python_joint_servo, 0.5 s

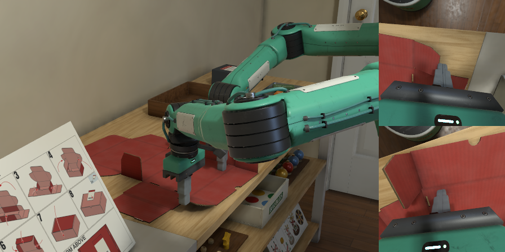R joints 83 7 -104 88 -97 75 -90, 537 72 15, 0 0 -100, 14 99 0, 0. L joints 86 62 -104 109 83 -74 40, 526 340 39, -1 -2 -100, 14 99 -2, 0. Torso joints 590. Base. Camera 20 1403 664, 40 -85 -35, -90 -43 2
right.servo_j([1.455, 0.125, -1.808, 1.532, -1.686, 1.315, -1.568])
right.gripper.move(0.000)
left.servo_j([1.501, 1.082, -1.811, 1.903, 1.452, -1.289, 0.695])
left.gripper.move(0.000)
torso.move(0.590)
base.move(0.000, 0.000, 0.000)

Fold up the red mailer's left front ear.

right.servo_j([1.443, 0.123, -1.817, 1.521, -1.695, 1.303, -1.574])
left.servo_j([1.504, 1.084, -1.747, 1.925, 1.584, -1.264, 0.679])
left.gripper.move(0.005)
torso.move(0.589)
